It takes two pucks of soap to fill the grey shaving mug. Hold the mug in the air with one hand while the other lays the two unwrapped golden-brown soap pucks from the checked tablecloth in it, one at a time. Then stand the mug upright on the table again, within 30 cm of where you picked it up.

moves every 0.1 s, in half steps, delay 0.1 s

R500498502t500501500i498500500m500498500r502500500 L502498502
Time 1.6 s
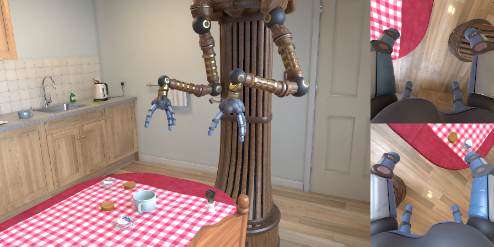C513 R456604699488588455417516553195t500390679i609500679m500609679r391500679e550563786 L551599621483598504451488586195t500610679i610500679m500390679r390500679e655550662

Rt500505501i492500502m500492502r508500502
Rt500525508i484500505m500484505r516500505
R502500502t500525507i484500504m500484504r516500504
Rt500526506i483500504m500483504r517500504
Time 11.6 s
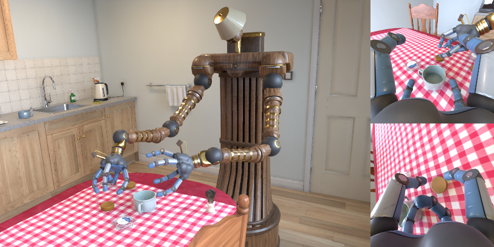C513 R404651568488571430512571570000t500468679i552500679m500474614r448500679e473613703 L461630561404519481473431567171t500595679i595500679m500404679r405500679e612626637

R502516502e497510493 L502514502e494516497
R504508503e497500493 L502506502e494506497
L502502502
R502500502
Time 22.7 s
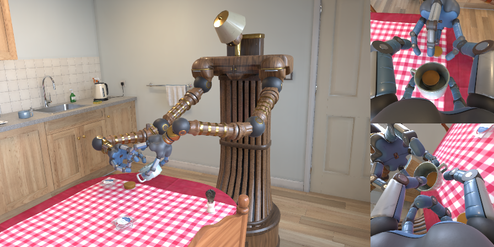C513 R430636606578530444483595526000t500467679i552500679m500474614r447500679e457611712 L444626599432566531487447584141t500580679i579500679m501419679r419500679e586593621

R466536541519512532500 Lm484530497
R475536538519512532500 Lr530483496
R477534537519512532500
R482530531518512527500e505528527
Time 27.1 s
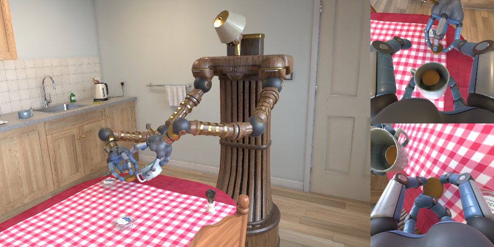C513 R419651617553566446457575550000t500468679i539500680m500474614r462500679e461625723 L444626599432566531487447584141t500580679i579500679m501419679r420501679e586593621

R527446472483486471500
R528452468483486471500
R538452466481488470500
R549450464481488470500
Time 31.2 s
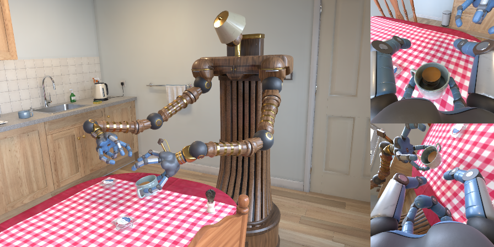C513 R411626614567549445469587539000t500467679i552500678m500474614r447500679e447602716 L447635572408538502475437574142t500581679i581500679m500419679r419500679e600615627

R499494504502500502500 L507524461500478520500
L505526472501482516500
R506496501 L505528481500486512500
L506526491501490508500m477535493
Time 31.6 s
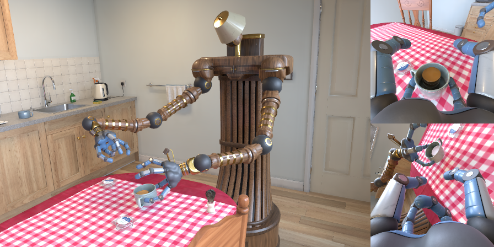C513 R409625615566551445467586540000t500467679i552500678m500474614r447500679e446600716 L447640561404524487474432568142t500581679i581500679m500420679r418499679e599623633

L504520499501494506500
L504514501499496504500r538478493
L504506503500496502500
L503500505m477535494
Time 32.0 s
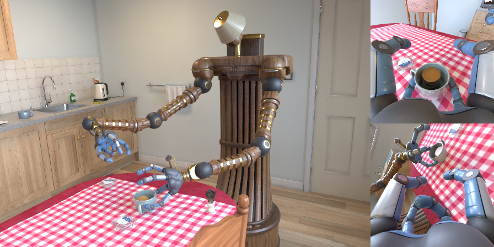C513 R409625615566551445467586540000t500467679i552500678m500474614r447500679e447601716 L448646559404520482473431567142t500581679i581500679m500419679r418499679e598626637

hold
L502498502m476534494
hold
Lr538479493
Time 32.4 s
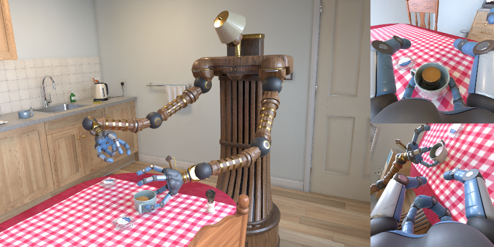C513 R409625615566551445467586540000t500467679i552500678m500474614r447500679e447601716 L448646559404520481473431567142t500581679i581500679m500420679r418499679e598627638

L504498503
hold
Lr538479493
L503498505m476533494
hold
Lm475533494
hold
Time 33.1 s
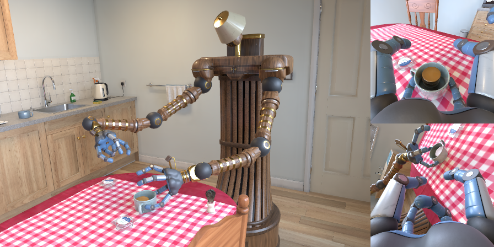C513 R409625615566551445467586540000t500467679i552500678m500474614r447500679e447601716 L448646560404520481473431567142t500581679i581500679m501420679r418499679e598627638

hold
Lt500503502i505500501m500495501r495500501
hold
Lt500504502i505500501r495500501
Lt500506501i505500501m499495501r495500501
Lt500507501i505500501m499495501r495500501
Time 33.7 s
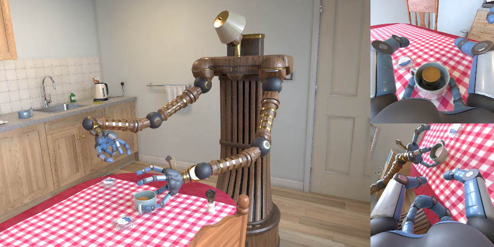C513 R409625615566551445467586540000t500467679i552500678m500474614r447500679e447601716 L448647560404520481473431567150t500585681i586500680m501415680r414499680e598627638

Lt500507500i505500500m500495500r495500500
Lt500508500i505500500m500494500r494500500
Lt500508499i505500500m500494500r494500500
Lt500507499i505500500m500495500r495501500
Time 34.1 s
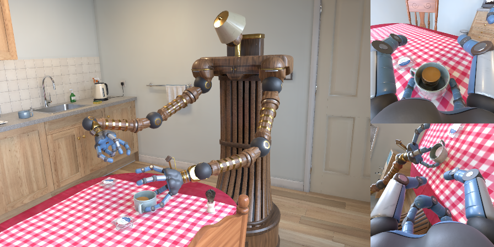C513 R409625615566551445467586540000t500467679i552500678m500474614r447500679e447601716 L448647560404520481473430566165t500594682i592500680m500409680r407499680e598627638

Lt500507499i505500500m500495500r495501500
Lt500506499i505500500m500495500r495500500
Lt500506499i505500500m500495500r495500500
Rt500491500i489500500m500513527r511500500 L506496501t500506499i505500500m500495500r494500500
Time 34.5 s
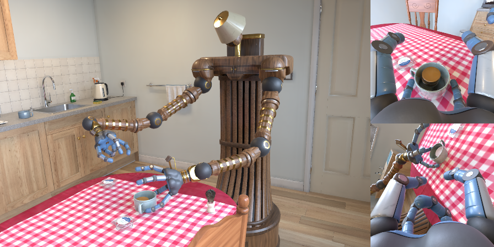C513 R409625615566551445467586540000t500467679i552500678m500474614r447500679e447601716 L448646560404520481473430566182t500604680i599500680m500402680r400500680e598627638

Rt500486500i495500500m500564563r506500500 L521488506t500506499i505500500m500495500r494500499
Rt500482500i502500500m500572559r498500500 L539480509t500503499i505500499m500494499r494500498
Rt500482500i512500500m500570535r488500500 L559466510i506500499m500494499r496500499e556518496
Rt500483500i516500500m500545509r484500499 L571452514t500499500i504500499m500495499
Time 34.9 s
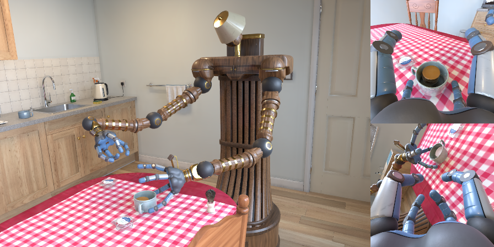C513 R409625615566551445467586540045t500454679i547500679m500519669r453500679e447601716 L452645561404520481472430566195t500611679i606500680m500395680r393500680e603629638

Rt500483500i518500500m500529502r482500500 L576438515
Rt500483500i518500500m500522501r482500500 L572430517
Rt500482500i519500500m500519500r481500500 L558438514
Rt500482500i519500500m500519500r482500500 L543452510
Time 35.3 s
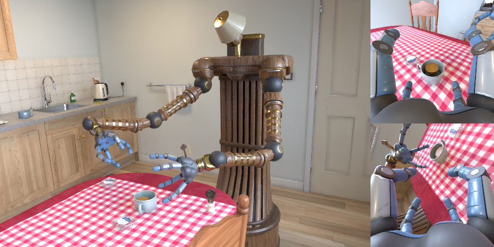C513 R409625615566551445467586540116t500432679i567500679m500567679r432500679e447600716 L467632563404520480472431566195t500610679i610500679m500390679r390500679e618635639

Rt500483500i518500500m500518500r482500500 L524474504
Rt500484500i518500500m500518500r482500500 L508490503
Rt500484500i518500500m500518500r482500500
R504498503t500484500i518500500m500518500r482500500
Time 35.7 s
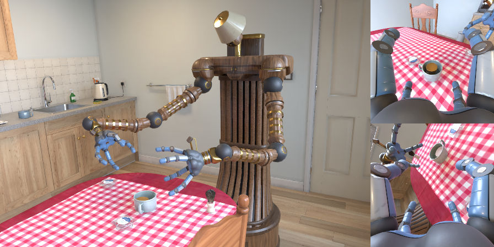C513 R409625615566551445467586540161t500409679i590500679m500590680r410500680e446600716 L472627565404520481472430566195t500610679i610500679m500390679r390500679e621636640

Rt500487499i513500499m500514499r486500499
hold
Rt500496500i502500500
Rt500499500
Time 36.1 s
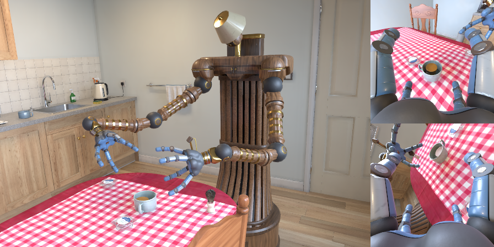C513 R409625615566551445467586540195t500392679i609500679m500609679r391500679e447601716 L472626565404520481473430566195t500610679i610500679m500390679r390500679e621636640

hold
hold
hold
hold
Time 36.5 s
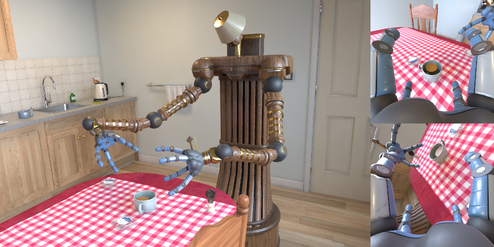C513 R409625615566551445467586540195t500391679i610500679m500610679r390500679e447601716 L472626565404520481473430566195t500610679i610500679m500390679r390500679e621636640

hold
hold
hold
hold
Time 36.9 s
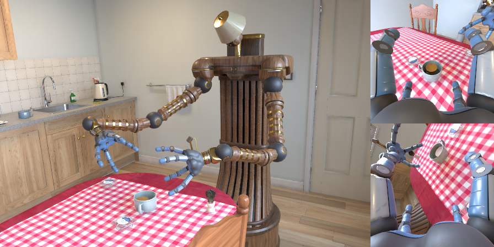C513 R409625615566551445467586540195t500391679i610500679m500610679r390500679e447601716 L472626565404520481473430566195t500610679i610500679m500390679r390500679e621636640

done
